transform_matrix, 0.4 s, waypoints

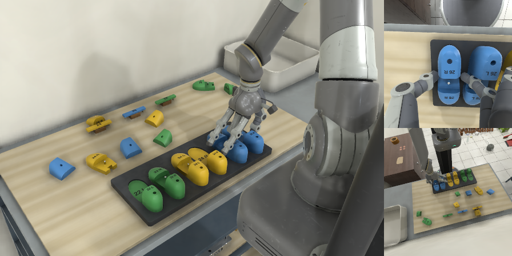R 441 -198 55, -5 -2 -100, 2 100 -2, 51, tips 0 -34 175, 30 125 157, 0 40 179, -30 126 155. Base. Camera -168 576 781, 60 -54 -59, -64 -76 3
matrix: -0.998 0.020 -0.054 0.441 0.021 1.000 -0.016 -0.198 0.054 -0.018 -0.998 0.055; gripper: 0.051; thumb: 0.000 -0.034 0.175; index: 0.030 0.125 0.157; middle: 0.000 0.040 0.179; ring: -0.030 0.126 0.155
base: 0.000 0.000 0.000

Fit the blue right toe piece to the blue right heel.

matrix: -0.998 0.019 -0.058 0.441 0.020 1.000 -0.015 -0.198 0.058 -0.016 -0.998 0.095; gripper: 0.054; thumb: 0.000 -0.038 0.175; index: 0.030 0.126 0.156; ring: -0.030 0.125 0.156
